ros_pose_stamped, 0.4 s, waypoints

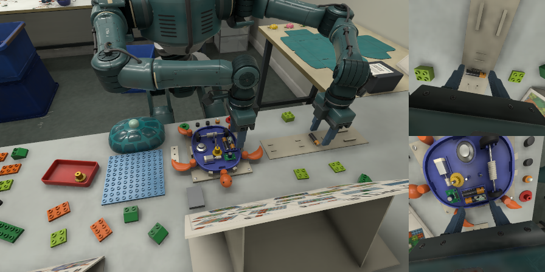R 457 57 855, -1 0 -100, -99 10 1, 55. L 503 317 832, -1 0 -100, 100 -9 -1, 55. Base. Camera 874 -155 1316, -68 19 -71, 28 96 -2
right_pose: {position: {x: 0.4567, y: 0.0570, z: 0.8555}, orientation: {x: 0.670, y: -0.742, z: -0.003, w: 0.003}}
right_gripper: {position: 0.0554}
left_pose: {position: {x: 0.5032, y: 0.3167, z: 0.8321}, orientation: {x: -0.737, y: -0.676, z: 0.002, w: 0.002}}
left_gripper: {position: 0.0550}
base: {forward: 0.0000, left: 0.0000, turn_left: 0.000}

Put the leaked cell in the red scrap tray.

right_pose: {position: {x: 0.4565, y: 0.0564, z: 0.8427}, orientation: {x: 0.673, y: -0.739, z: -0.002, w: -0.002}}
left_pose: {position: {x: 0.5036, y: 0.3162, z: 0.8248}, orientation: {x: -0.740, y: -0.673, z: -0.001, w: 0.005}}
left_gripper: {position: 0.0150}
base: {forward: -0.0005, left: -0.0002, turn_left: 0.000}
